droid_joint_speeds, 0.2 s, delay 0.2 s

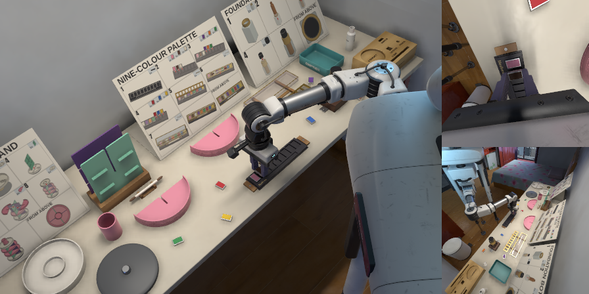R joints -1 89 -90 114 -90 90 -21, 477 387 814, -1 1 -100, 70 72 0, 29. Torso joints 559. Base. Camera -369 347 1909, 65 11 -75, 4 -99 -11

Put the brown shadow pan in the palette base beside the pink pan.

[0.00, -0.02, -0.03, 0.00, -0.03, -0.02, 0.00, 0.81, 0.000, 0.000, 0.000, 0.00]
